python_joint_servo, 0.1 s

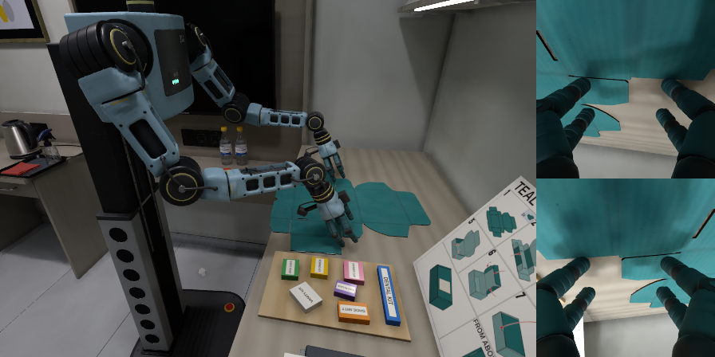R joints 17 0 -23 75 -1 -60 -63, 571 -93 880, 51 9 -86, 3 99 12, 70, tips 19 -44 131, 19 43 131, -19 43 131, -19 -43 131. L joints 22 20 -15 68 30 -60 -89, 593 270 878, 43 -14 -89, 9 99 -11, 70, tips 19 44 131, 19 -43 131, -19 -43 131, -19 43 131. Torso joints 863. Base. Camera 420 -767 1389, -9 88 -46, 100 8 -2
right.servo_j([0.288, -0.003, -0.395, 1.307, -0.012, -1.041, -1.097])
right.gripper.move(0.070)
right.move_thumb(0.019, -0.044, 0.131)
right.move_index(0.019, 0.043, 0.131)
right.move_middle(-0.019, 0.043, 0.131)
right.move_ring(-0.019, -0.043, 0.131)
left.servo_j([0.392, 0.341, -0.268, 1.186, 0.516, -1.052, -1.556])
left.gripper.move(0.070)
left.move_thumb(0.019, 0.044, 0.131)
left.move_index(0.019, -0.043, 0.131)
left.move_middle(-0.019, -0.043, 0.131)
left.move_ring(-0.019, 0.043, 0.131)
torso.move(0.863)
base.move(0.000, 0.000, 0.000)

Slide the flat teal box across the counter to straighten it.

right.servo_j([0.208, 0.002, -0.396, 1.426, -0.022, -1.148, -1.059])
right.move_thumb(0.018, -0.043, 0.132)
left.servo_j([0.333, 0.374, -0.260, 1.265, 0.555, -1.094, -1.576])
left.move_thumb(0.020, 0.043, 0.131)
